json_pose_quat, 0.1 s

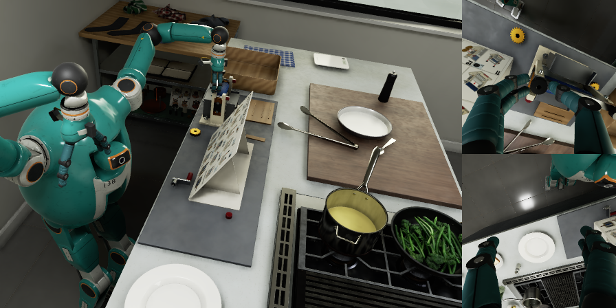R 277 -265 405, 0 0 -100, 0 100 0, 126, tips 0 -75 146, 12 74 147, -12 74 147. L 226 587 212, -1 1 -100, -56 83 1, 30, tips 0 24 146, 12 -23 146, -12 -23 147. Base. Camera 870 -828 1078, -27 73 -62, 90 42 10
{"right": {"position": [0.277, -0.265, 0.405], "rotation": [0.001, 0.001, 1.000, 0.002], "gripper": 0.126, "thumb": [0.000, -0.075, 0.146], "index": [0.012, 0.074, 0.147], "middle": [-0.012, 0.074, 0.147]}, "left": {"position": [0.226, 0.587, 0.212], "rotation": [0.003, 0.294, -0.956, -0.004], "gripper": 0.030, "thumb": [0.000, 0.024, 0.146], "index": [0.012, -0.023, 0.146], "middle": [-0.012, -0.023, 0.147]}, "base": [0.000, 0.000, 0.000]}

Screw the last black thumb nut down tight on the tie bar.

{"right": {"position": [0.278, -0.265, 0.405]}, "left": {"position": [0.226, 0.587, 0.213], "rotation": [0.002, 0.510, -0.860, -0.005], "gripper": 0.029}}
